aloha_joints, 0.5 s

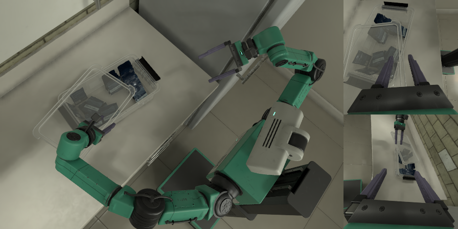R joints 157 77 -105 128 133 -63 156, 396 -104 1230, 45 70 -56, 89 -26 38, 80. L joints -52 131 29 57 -10 81 -96, 546 248 1053, 13 -66 -74, -98 -18 -1, 42. Torso joints 706. Camera 262 409 2008, 13 -35 -93, -73 -66 15
[-0.907, 2.294, 0.501, 0.994, -0.167, 1.411, -1.673, 0.52, 2.747, 1.343, -1.835, 2.230, 2.316, -1.096, 2.726, 1.00, 0.706]

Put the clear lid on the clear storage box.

[-0.929, 2.271, 0.497, 1.034, -0.177, 1.363, -1.696, 0.52, 2.748, 1.344, -1.834, 2.231, 2.316, -1.096, 2.727, 1.00, 0.706]
